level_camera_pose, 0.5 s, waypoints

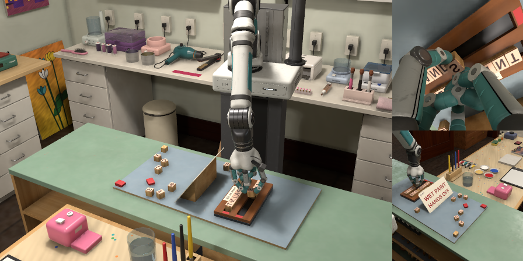R 143 860 1231, 11 99 -7, -88 13 45, 18, tips 0 -26 148, -14 4 118, 7 11 148, -7 11 148, 20 7 91. Base. Camera 927, -2 46 89, 100 4 0
R536715558511599493412513545018t500500500i500500500m500500500r500500500l500500500 B500500500

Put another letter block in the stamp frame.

R535718558508600494411510545003t500505498i497501496m498496498r502496498l500500502
